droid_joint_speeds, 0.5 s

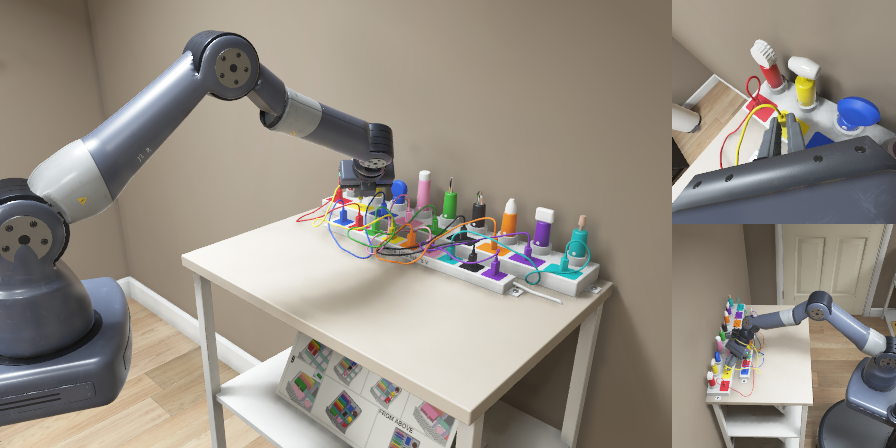R joints -14 63 52 56 54 88, 683 314 71, 17 73 -66, 97 -23 -1, 11. Torso joints 435. Base. Camera 244 -826 481, 29 88 -37, 95 -32 0

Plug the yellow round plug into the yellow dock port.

[0.01, 0.03, 0.00, 0.08, -0.01, -0.08, 1.00, 0.000, 0.000, 0.000, 0.000]
